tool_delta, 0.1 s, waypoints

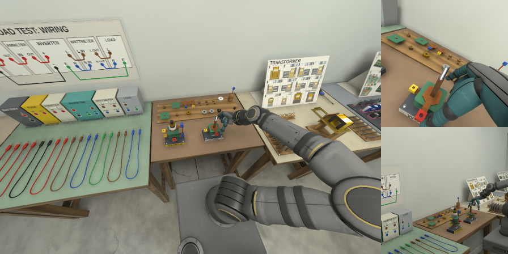R 144 504 408, -39 92 -5, -15 0 99, 60, tips 12 -10 103, 12 88 104, 5 36 62. Base. Head -10 52. Camera 614, 0 79 62, 100 0 0

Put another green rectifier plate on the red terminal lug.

R523514473495500512489t500508500i500491498m500500500 B500500500
